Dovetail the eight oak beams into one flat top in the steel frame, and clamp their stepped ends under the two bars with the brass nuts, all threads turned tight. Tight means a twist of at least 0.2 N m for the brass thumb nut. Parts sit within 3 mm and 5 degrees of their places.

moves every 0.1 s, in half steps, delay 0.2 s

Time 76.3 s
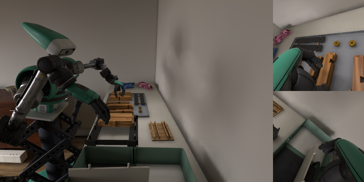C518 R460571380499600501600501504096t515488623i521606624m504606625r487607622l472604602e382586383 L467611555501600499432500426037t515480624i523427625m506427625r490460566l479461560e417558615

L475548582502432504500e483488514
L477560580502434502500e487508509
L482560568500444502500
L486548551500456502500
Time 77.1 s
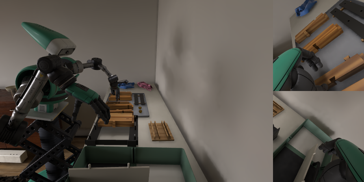C518 R460571380499600501600501504096t515488623i521606624m504606625r487607622l472604602e382586383 L459628581500600499501500400037t515480624i523427625m506427625r490460566l479461560e410558621

L500500500
hold
hold
hold
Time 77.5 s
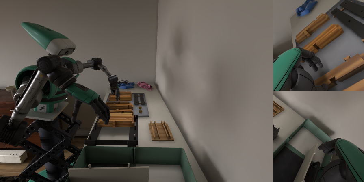C518 R460571380499600501600501504096t515488623i521606624m504606625r487607622l472604602e382586383 L459628581500600500501500400037t515480624i523427625m506427625r490460566l479461560e410558621

L504514496
L505528494
L504536496
L502534500
L500520500
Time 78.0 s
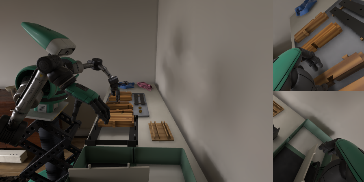C518 R460571380499600501600501504096t515488623i521606624m504606625r487607622l472604602e382586383 L460631580500600500501500400037t515480624i523427625m506427625r490460566l479461560e412560620

hold
L500500500
hold
Lt500497500i500502500m500503500
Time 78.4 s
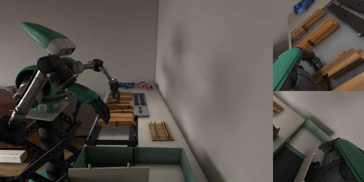C518 R460571380499600501600501504096t515488623i521606624m504606625r487607622l472604602e382586383 L460636580500600500501500400037t515480624i523427625m506427625r490460566l479461560e413561619

Lt500495500i500504500m500505500
Li500504500m500505500
Lt500495500i500504500m500505500
Lt500496500i500504500m500505500
Lt500496500i500504500m500501500
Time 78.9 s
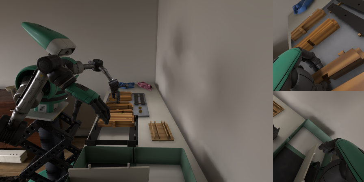C518 R460571380499600501600501504096t515488623i521606624m504606625r487607622l472604602e382586383 L460636580500600500501500400029t515475624i523431625m506432625r490460566l479461560e413561619

Lt500501500i500504500
Lt500496499i500501500m500503499
Lt501489497i500504499m500507498r500500498l500500498
Lt502480495i499507498m500510497r500500497
Lt502478493i499509497m500510496l500500497
Lm499511496r500500497
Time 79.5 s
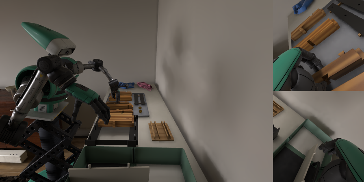C518 R460571380499600501600501504096t515488623i521606624m504606625r487607622l472604602e382586383 L460635580500600500501500400025t515474624i524434625m506434626r490460565l479461559e412561619

Lr500500497l501499498
Lt502480494l501499498
Li499509498r500500497l501499498
L498494500
L498470500r499500497l500500498
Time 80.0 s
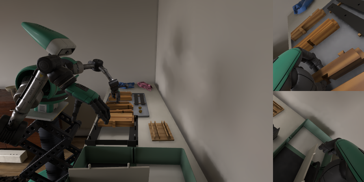C518 R460571380499600501600501504096t515488623i521606624m504606625r487607622l472604602e382586383 L460636580500600500501500400023t515472624i524434625m506434626r491460561l479460555e413561619

L500442498498502500500e491476507
L501414484500514500500r499499498l500500498e492464505
L503400464500528500500e501450494
L503408446500542500500l500499498e507432485
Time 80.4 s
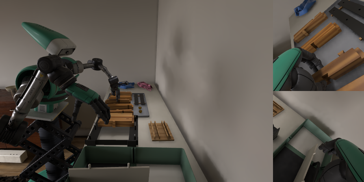C518 R460571380499600501600501504096t515488623i521606624m504606625r487607622l472604602e382586383 L460628580500600500500500400023t515472624i524434625m506434626r490460558l479459553e411559620

L504426435500550500500e512434477
L506442431500554500500t501480494r500499499e510454479
L506454429500556500500e512472481
L506470431500556500500e513482483
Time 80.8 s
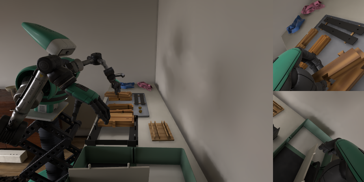C518 R460571380499600501600501504096t515488623i521606624m504606625r487607622l472604602e382586383 L461610568500600500469500405023t515472624i524434625m506435626r490459557l478459551e412547618

L506480431500556500500m500511496r500498499e513482483
L506490429500556500500
L506494429500556498500
L506500431500556500500
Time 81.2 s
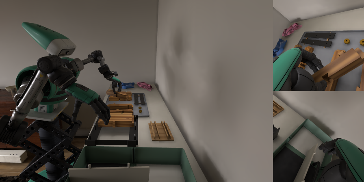C518 R460571380499600501600501504096t515488623i521606624m504606625r487607622l472604602e382586383 L462604553499600501433500426023t515472624i524434625m506434626r490457556l478458551e415542614

L508498431498556500500
L508498431498556500500
L506500431498556500500
L506498429498554498500
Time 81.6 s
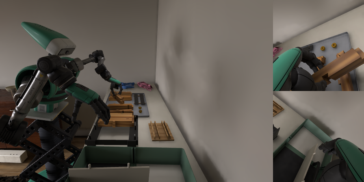C518 R460571380499600501600501504096t515488623i521606624m504606625r487607622l472604602e382586383 L463604536499600501407500464023t515472624i524434625m506434626r490457556l478458551e419541609

L506498429498554498500
L508498431498556500500
L508500431500556500500
L506500431498556500500e516502479
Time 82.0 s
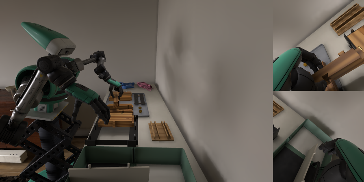C518 R460571380499600501600501504096t515488623i521606624m504606625r487607622l472604602e382586383 L464604523500600501400500498023t515472624i524434625m506434626r490457556l478458551e422542607

L506500429498556500500e516502481
L508498431498554498500e518504476
L508498431498554498500
L508498431498556500500
